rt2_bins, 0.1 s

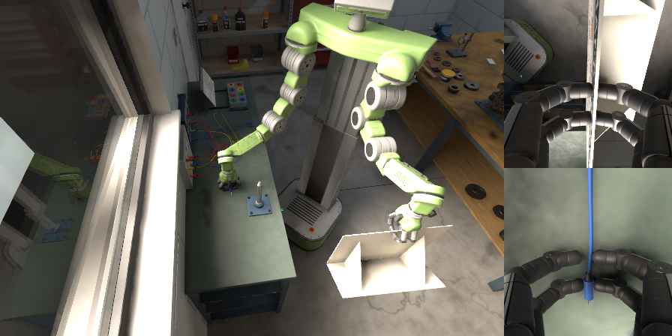R 490 -287 -3, 1 0 -100, -82 58 -1, 10, tips 18 -13 131, 18 13 130, -18 14 131, -18 -13 131. L 365 493 280, 0 1 -100, 70 72 1, 0, tips 18 13 129, 18 -2 128, -18 -2 129, -18 13 129. Base. Camera 1071 376 1250, -48 -41 -78, -64 77 -1

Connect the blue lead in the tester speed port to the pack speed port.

0 128 128 128 128 128 128 251 128 130 128 128 127 128 128 132 128 128 125 127 128 128 128 128 128 128 255 128 128 128 128 128 128 128 128 128 128 128 128 128 128 128
